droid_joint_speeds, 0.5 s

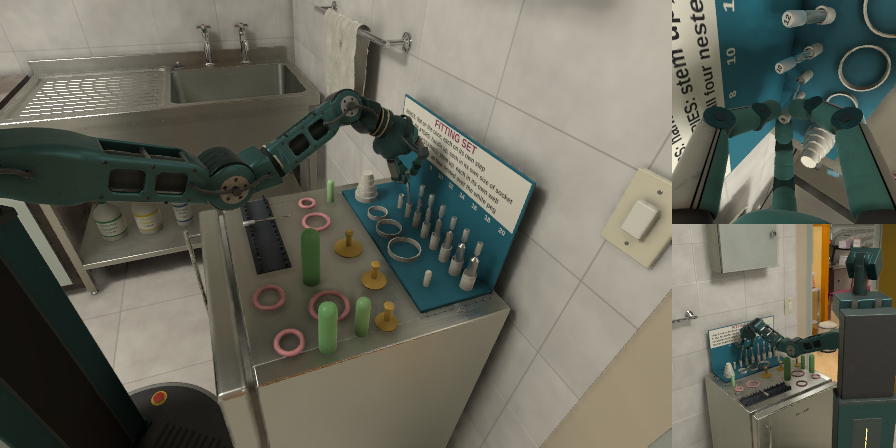R joints -50 59 55 -28 -53 -137, 578 532 151, 33 35 -87, -88 -21 -42, 9, tips 0 -12 151, 12 7 152, -11 6 152. Torso joints 613. Base. Camera 600 -256 588, -19 77 -61, 97 25 2

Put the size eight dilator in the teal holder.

[-0.01, 0.21, -0.64, -0.21, 0.36, 0.31, 1.00, 0.000, 0.000, 0.000, 0.000, 0.000, 0.000, 0.000, 0.000, 0.000, 0.000, 0.000, 0.000, 0.000]
